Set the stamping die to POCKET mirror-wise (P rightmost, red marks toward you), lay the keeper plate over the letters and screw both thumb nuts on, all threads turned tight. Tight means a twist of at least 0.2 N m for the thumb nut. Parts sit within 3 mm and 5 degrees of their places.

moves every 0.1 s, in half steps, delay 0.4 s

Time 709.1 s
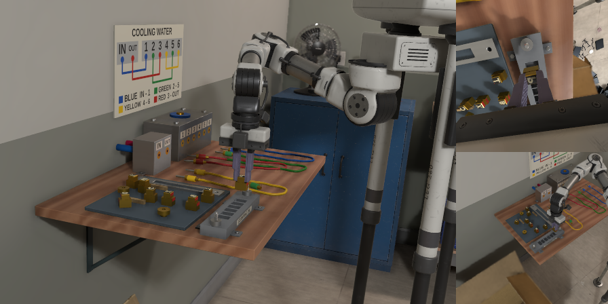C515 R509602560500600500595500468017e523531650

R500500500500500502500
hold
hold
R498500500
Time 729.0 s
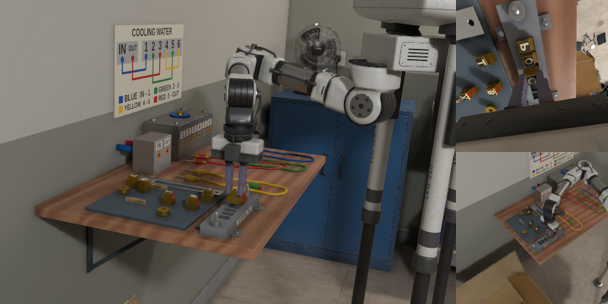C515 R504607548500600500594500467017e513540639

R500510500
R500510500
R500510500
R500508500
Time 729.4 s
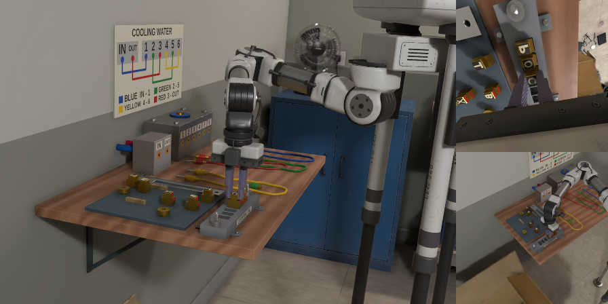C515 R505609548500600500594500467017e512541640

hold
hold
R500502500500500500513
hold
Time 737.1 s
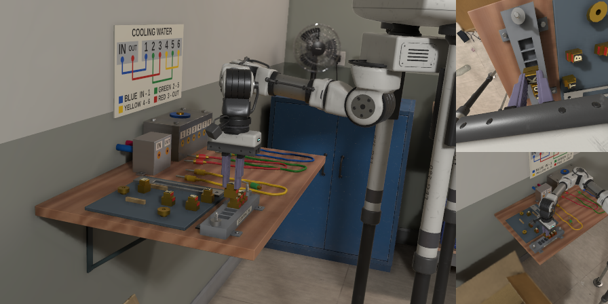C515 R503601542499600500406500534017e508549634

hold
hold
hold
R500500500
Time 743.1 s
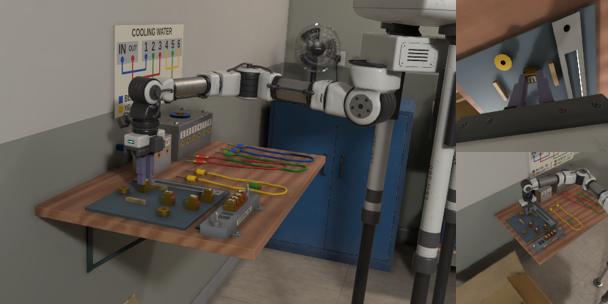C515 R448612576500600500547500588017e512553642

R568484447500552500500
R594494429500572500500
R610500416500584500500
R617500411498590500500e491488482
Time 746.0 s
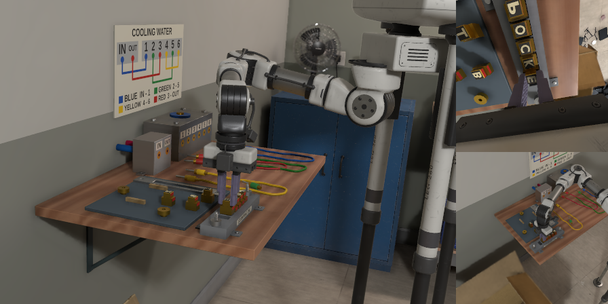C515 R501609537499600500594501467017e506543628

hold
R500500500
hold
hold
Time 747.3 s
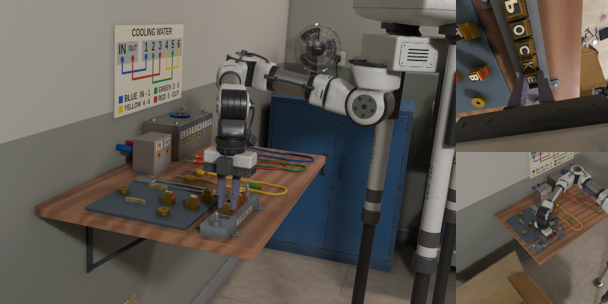C515 R501611537499600500594501467026e506544628

R496484510500500500506
R480474543500498500500
R465470581500496500500
R452476613500494500500
R449490619
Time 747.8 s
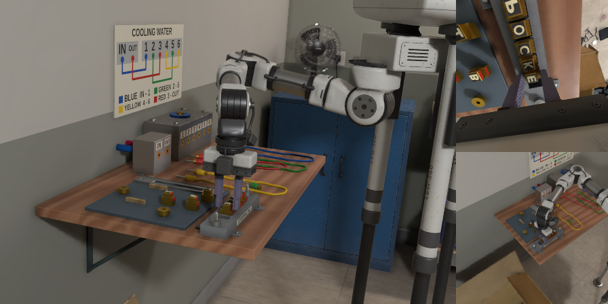C515 R501611537499600500594501467030e506543628

R460500590500496500500
R477506551
R490508521
R497506506
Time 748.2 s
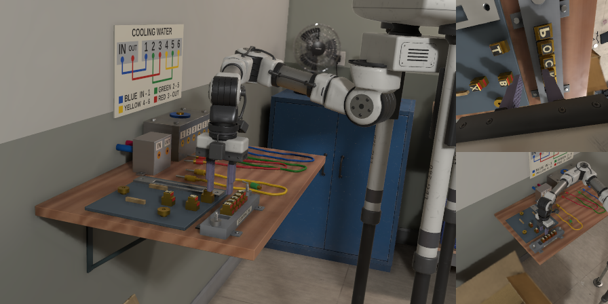C515 R494605551499600500595501469036e513541641

hold
hold
R500502500
R500512500
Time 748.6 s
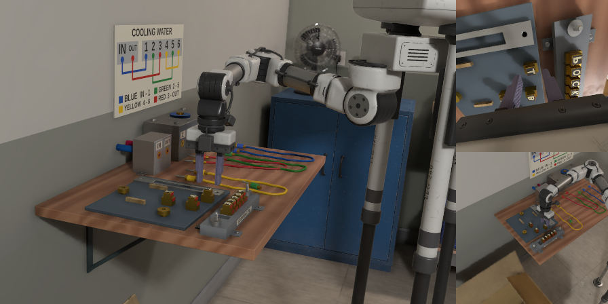C515 R488606564499600500596501471036e520542651

R502522500
R502526500
R502522500
R500516500
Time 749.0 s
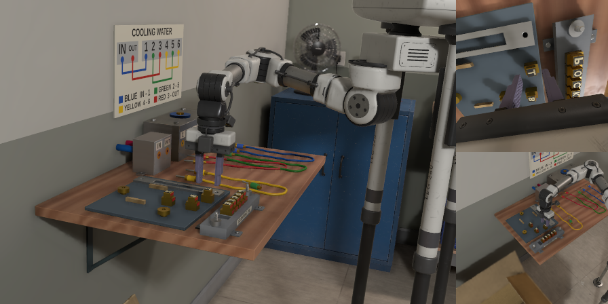C515 R488606564499600500596501471036e520542651

R500512500500500498477
hold
hold
R500500500
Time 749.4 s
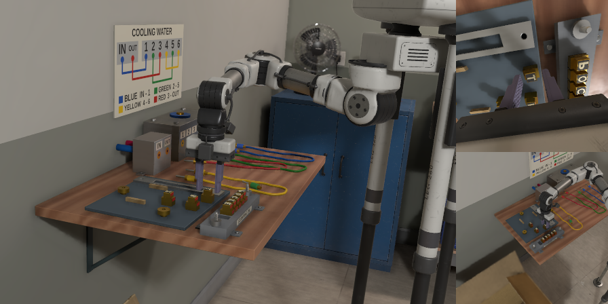C515 R489611564499600500596501471036e520544651

hold
hold
hold
hold
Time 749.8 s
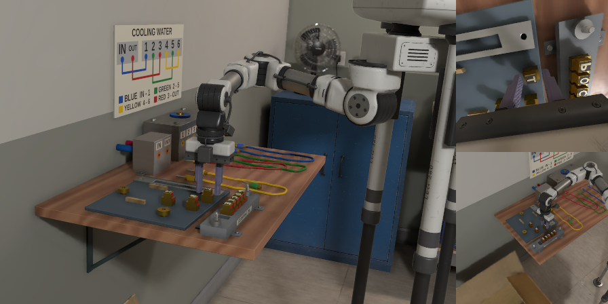C515 R489613564500600500596500471030e519545650

R500498500500500500495
R500486500
R500470500
R500452502
R500442500
R500452498500492500500
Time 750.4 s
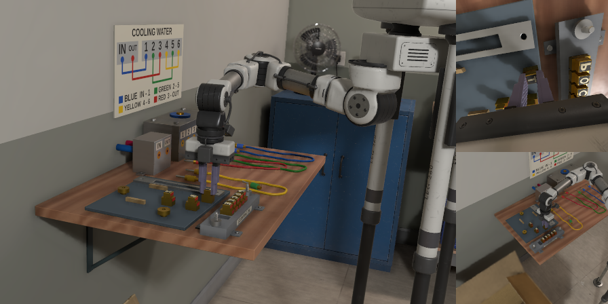C515 R489612564500600500596500471017e519545650

R501468494502484500500
R502486486500468500500
R505494481500452500500
R508500475500432500500
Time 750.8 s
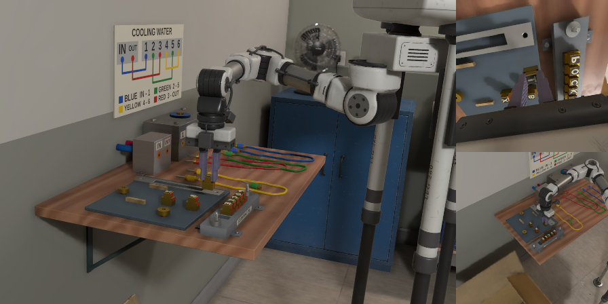C515 R489603564500600500596500471017e520541651

R509500469500414500500
R511500461500400500500
R511498459498392500500
R513500458498388500500
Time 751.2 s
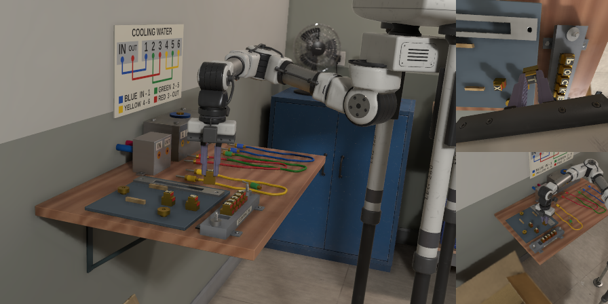C515 R489600561500600501600500498017e519540649

R512500457500386500500
R512500457500384502500
R513498458500384500500
R513500458500386500500
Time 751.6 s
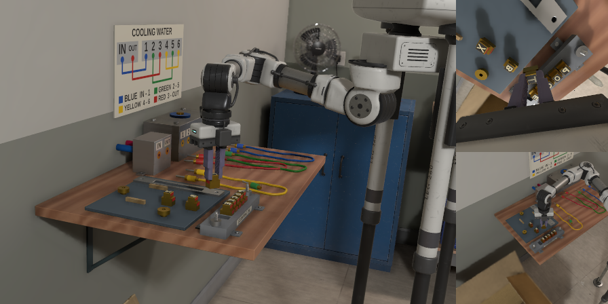C515 R492600554500600500577500564017e515543643

R512498457500386500500
R512500457500386500500
R513500460500390500500
R512500464500400500500
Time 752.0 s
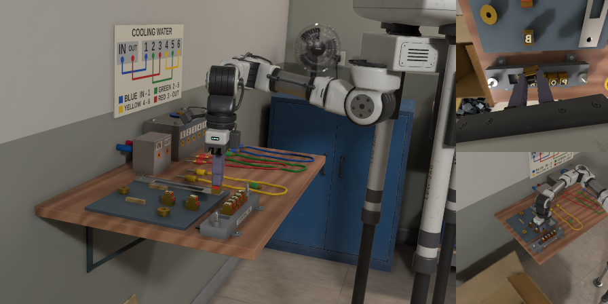C515 R495600545499600501507500600017e510546637

R510498467498412500500
R507498473500430500500
R505502481500446500500
R504508489500466500500
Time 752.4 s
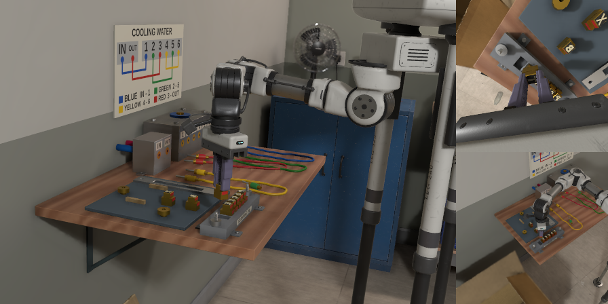C515 R497600536499600500434499575017e506548629

R503514494500482500500
R500520498500492500500
R500522498
R500520500
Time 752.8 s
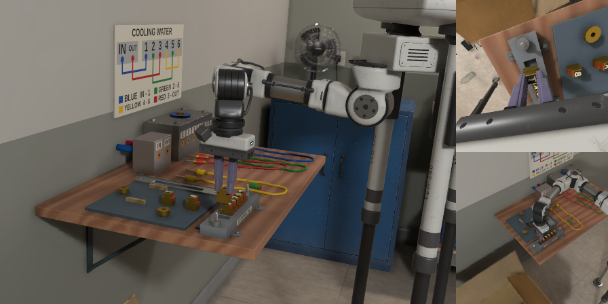C515 R499600531499600500407499538017e503550623

R500514500
R500508500
hold
hold
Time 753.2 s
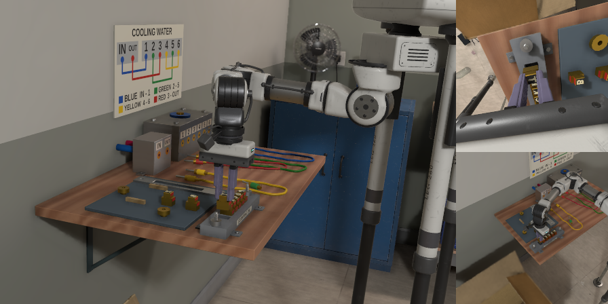C515 R499604531499600500406499533017e503552623

hold
R500502502
R502506502
R502510502
R502510502
R500512502
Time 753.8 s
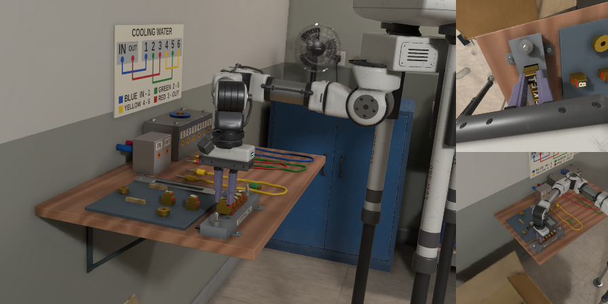C515 R499606531499600500406499533017e503553623

R500512502
R500512500
R500510500e500516502
R500512500e500516502
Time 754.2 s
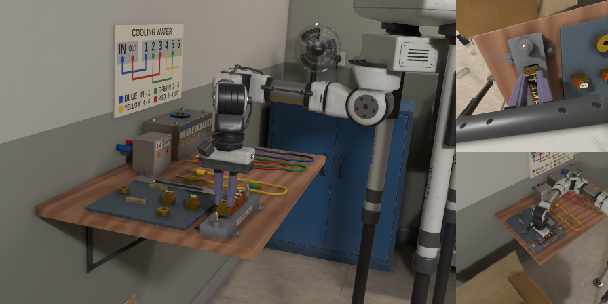C515 R499607531499600500406499533017e503554623

R500510500e500510502
Re500502502
hold
hold
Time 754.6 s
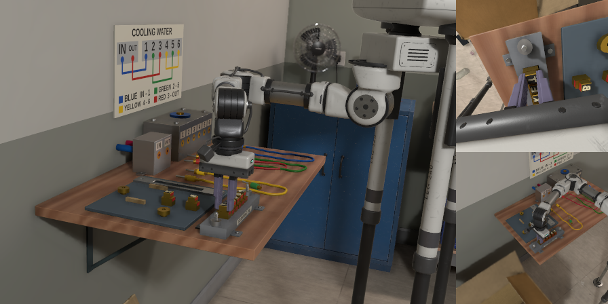C515 R499610531499600500406499533017e503555623

R500502500498500500513
hold
hold
hold
R500502500
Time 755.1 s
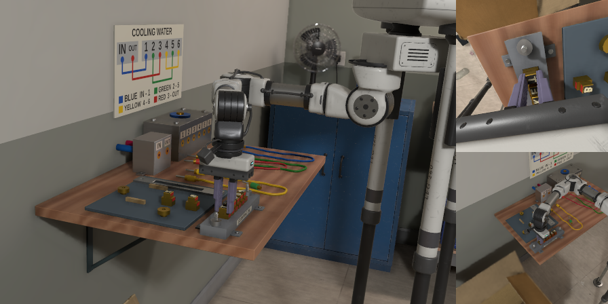C515 R499611531499600500406499533017e503556623

hold
hold
R500494500
R500484500500502500524
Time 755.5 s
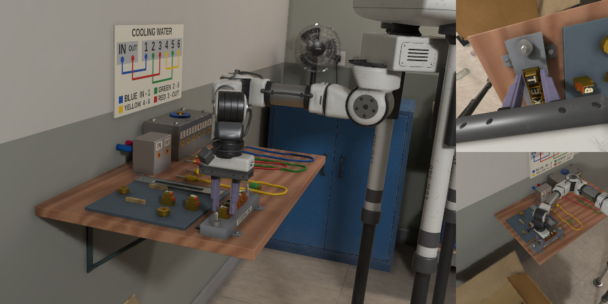C515 R499612531499600499406499533030e503557624

R495474507502508500500
R488468520502516500500
R476472547500536500500
R463478575500560500500
R450488599500580498500
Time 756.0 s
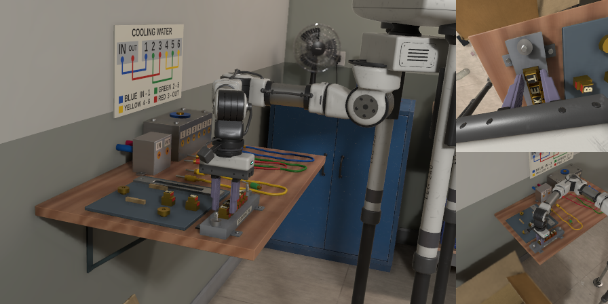C515 R499610531499600499406499533030e503556624

R442496614500590500500
R438500621500596500500
R438500623500598500500
R439500619500596500500e553504568
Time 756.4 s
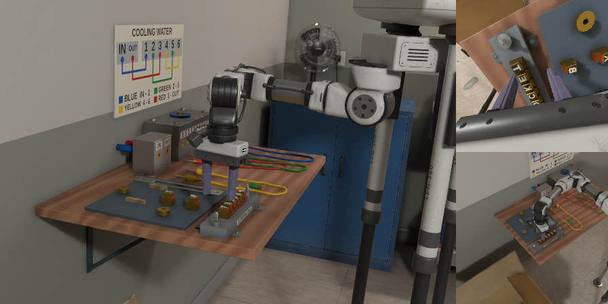C515 R495605538499600500413499550053e507553631

R439502617502594500500
R448504601502582500500
R460508580500564500500
R473512548500540500500
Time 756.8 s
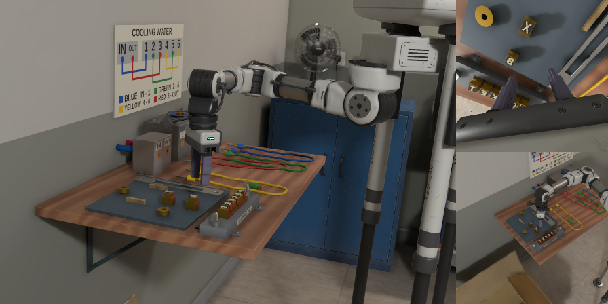C515 R482604564499600500469500595054e517552649

R486514524502520500500
R495512507
R500510502500502502500
hold
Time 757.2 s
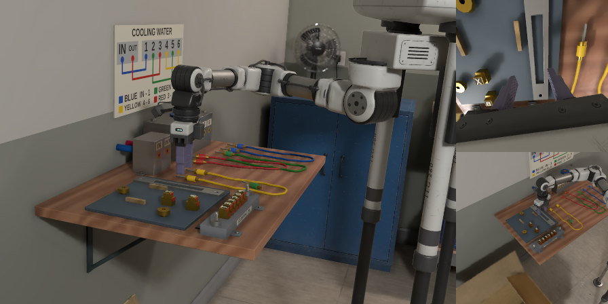C515 R471605585499600500526500597054e526553659

R500504500500500500500
hold
hold
R500510500
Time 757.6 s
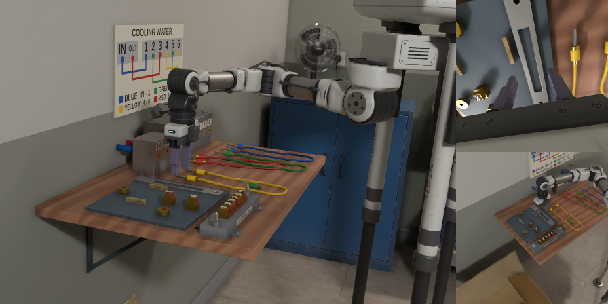C515 R469607588499600501535500594054e527554660

R502522500
R502530500
R500528500
R500524500
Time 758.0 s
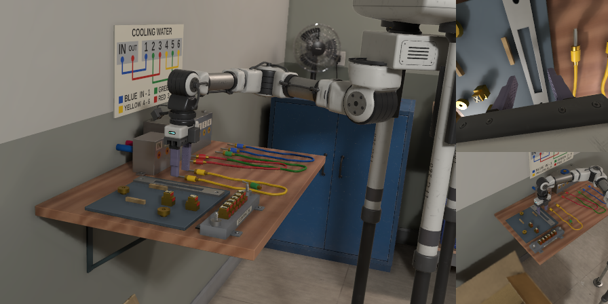C515 R469608588499600501535500594054e527554660

R500522500
R500520500
R500516500
R502512500
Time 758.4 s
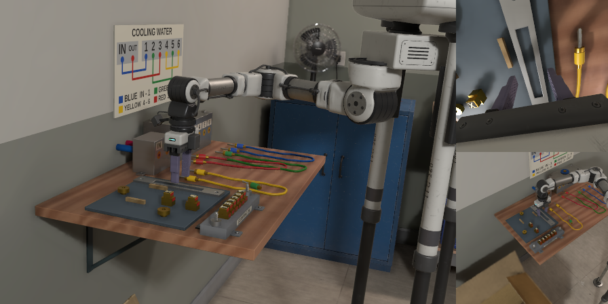C515 R469613588499600501535500594054e527556660

R500508500500500500460
R500506500500500500460
R500502500500500500460
hold
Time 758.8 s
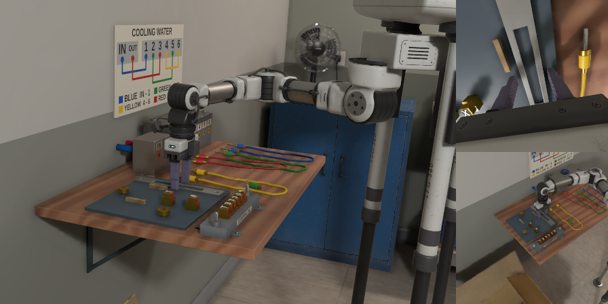C515 R469617588499600501535500594054e527558660

R500500500500500500460
R500500500500500500490
R500498500500500500490
R500484500500500500490
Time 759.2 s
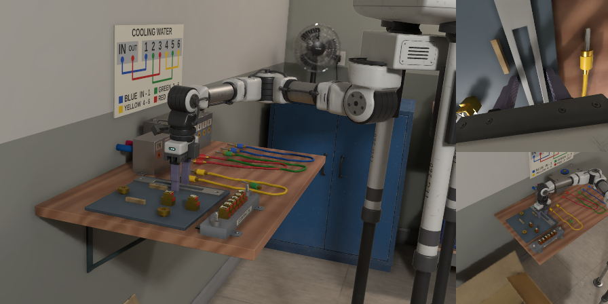C515 R469618588499600501535500594043e527559660

R500466500
R500444500
R500434500
R500442498500502500500
R503462496500504500500
